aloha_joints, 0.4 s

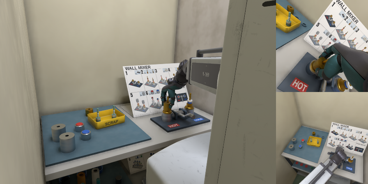R joints 22 83 41 20 -52 -35, 639 -165 99, -1 1 -100, 100 9 -1, 33, tips 15 24 122, 24 70 123, 6 72 122, -8 29 69, -16 30 60. Torso joints 699. Base. Camera -147 353 433, 88 -39 -28, -40 -92 2
[0.378, 1.457, 0.041, 0.354, -0.906, -0.603, 0.35, 0.015, 0.024, 0.122, 0.024, 0.070, 0.123, 0.006, 0.072, 0.122, -0.008, 0.029, 0.069, -0.016, 0.030, 0.060, 0.699, 0.000, 0.000, 0.000]

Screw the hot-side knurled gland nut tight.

[0.207, 1.454, 0.031, -0.374, -0.909, 0.654, 0.19, 0.017, 0.039, 0.117, 0.022, 0.060, 0.121, 0.006, 0.065, 0.120, -0.008, 0.028, 0.064, -0.017, 0.031, 0.057, 0.699, 0.000, 0.000, 0.000]
